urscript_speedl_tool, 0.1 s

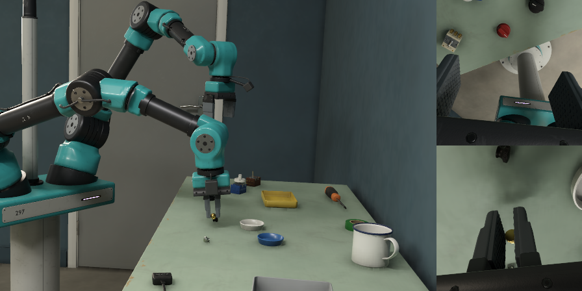R 3 390 1469, 10 99 4, 99 -10 3, 13. L 10 168 1845, 0 100 0, -61 0 -79, 94. Camera 434, 1 14 99, 100 -4 0

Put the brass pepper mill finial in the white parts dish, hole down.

speedl(in_tool([0.032, 0.102, -0.041, -0.81, 0.41, 1.26]), a=5) # right
rq_move(255) # right
speedl(in_tool([-0.001, -0.001, 0.000, 0.00, 0.00, 0.00]), a=5) # left
rq_move(0) # left
